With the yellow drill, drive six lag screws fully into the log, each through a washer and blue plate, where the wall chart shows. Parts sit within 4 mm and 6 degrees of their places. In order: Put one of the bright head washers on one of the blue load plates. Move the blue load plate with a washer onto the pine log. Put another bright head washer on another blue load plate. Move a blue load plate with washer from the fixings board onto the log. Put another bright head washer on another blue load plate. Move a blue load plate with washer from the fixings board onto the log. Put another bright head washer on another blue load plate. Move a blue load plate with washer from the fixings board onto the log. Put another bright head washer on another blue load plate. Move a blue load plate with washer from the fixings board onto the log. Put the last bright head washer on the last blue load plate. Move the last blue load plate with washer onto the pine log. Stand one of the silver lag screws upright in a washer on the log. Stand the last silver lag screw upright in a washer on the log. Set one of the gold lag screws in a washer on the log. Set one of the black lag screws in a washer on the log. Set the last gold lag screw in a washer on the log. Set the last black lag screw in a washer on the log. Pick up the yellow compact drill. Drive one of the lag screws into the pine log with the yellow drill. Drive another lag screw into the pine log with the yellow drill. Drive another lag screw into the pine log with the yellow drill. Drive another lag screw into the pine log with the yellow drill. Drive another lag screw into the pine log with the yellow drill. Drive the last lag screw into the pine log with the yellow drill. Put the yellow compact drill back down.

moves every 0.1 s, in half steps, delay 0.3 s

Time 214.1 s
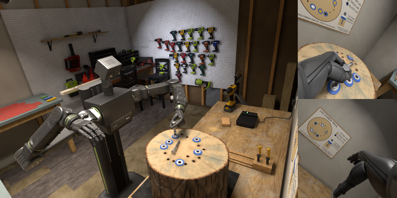C523 R438596393551577460560436453080t513490603i518589604m503590605r489590602l476588586e343625421 L514635467425542449442494581000t512468604i515454605m506462553r492464547l482465543e532617583

Lm500499504r500501504l501501503
Li500497500m500500503
Lm499500504r500500503
Lm499500505l500500502
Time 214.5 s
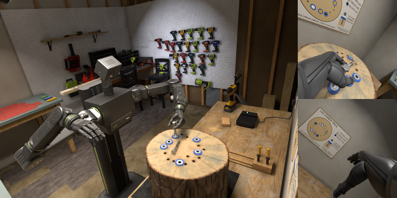C523 R438596393550577460560436453080t513490603i518589604m503590605r489590602l476588586e343625421 L514635467425542449442494581020t512483604i513438605m506462557r492466552l482467547e532617583

Lm499500505
Lm500500506
Lm500500506
Lm500500506
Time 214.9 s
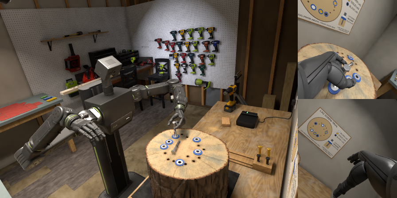C523 R438596393550577460560436453080t513490603i518589604m503590605r489590602l476588586e343625421 L514635467425542449441494581022t513485604i513437605m505463560r492466555l482467550e532617584

hold
Lm500499505
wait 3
Lm500498504
L494500498
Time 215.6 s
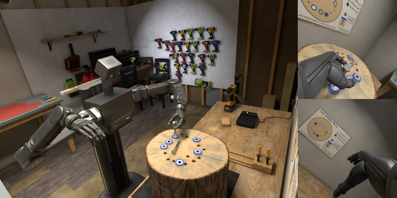C523 R438596393550577460560436453080t513490603i518589604m503590605r489590602l476588586e343625421 L515635467425542449441494581022t513485604i513436605m505465563r492466555l482467550e532617584

L504498502
L513496509
L523492515
L527490522m500499499
L521492519m500500497
L511496511500500502500
hold
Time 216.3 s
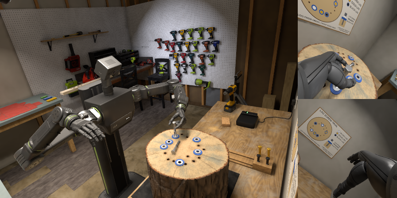C523 R438596393551577460560436453080t513490603i518589604m503590605r489590602l476588586e343625421 L517634469425542449441494581023t513485604i513436605m505463566r492466555l482467550e532618585

L500500502m500501499
Lm500501499
hold
L500488502t500496501i500505500e502486498
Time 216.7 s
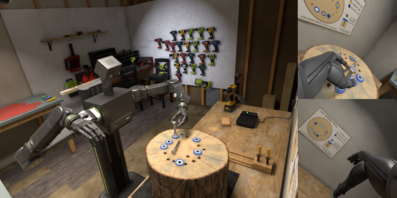C523 R438596393551577460560436453080t513490603i518589604m503590605r489590602l476588586e343625421 L519634470425542449442493581023t513485604i513436605m505463564r492466555l482467550e531618586

L500468502e502480498
L498446496504498496500t500496500
L493430488511496489500t500495500i500504500
L489436477517492481500t500492498i500508498m500500499
